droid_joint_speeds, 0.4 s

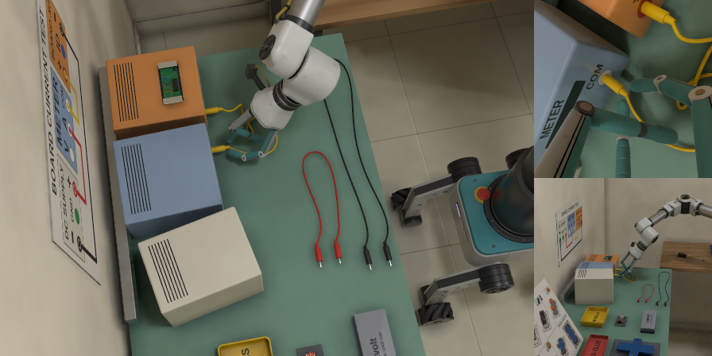R joints 111 33 -114 92 -113 56 68, 738 -101 42, 59 1 -81, -81 -3 -59, 44, tips 0 53 155, 14 8 200, -13 8 200. Torso joints 254. Camera 719 504 1351, -4 -37 -93, -99 15 -2

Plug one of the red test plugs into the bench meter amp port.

[0.08, 0.15, 0.04, 0.15, 0.11, -0.09, -0.32, 0.75, 0.000, 0.000, 0.000, 0.000, 0.000, 0.000, 0.000, 0.000, 0.000, 0.000]
